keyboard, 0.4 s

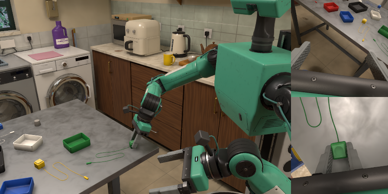R -62 647 953, -39 91 -12, -31 -1 95, 27. L 29 436 502, -89 39 21, 21 -6 98, 110. Base. Camera 667, 0 40 92, 100 1 0

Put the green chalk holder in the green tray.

R> a12 r49 s7 x26
